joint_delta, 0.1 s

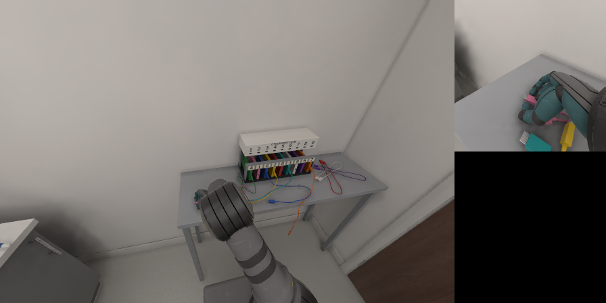R joints -45 35 -37 118 111 41 -78, 493 197 859, -10 52 -85, 98 18 0, 10, tips 15 23 90, 15 56 92, 5 36 63. Torso joints 516. Base. Camera 25 141 1503, 79 -17 -59, -21 -98 0

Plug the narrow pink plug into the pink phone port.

R505504500498499505498501t500500500i500499500m500500500 B500500500
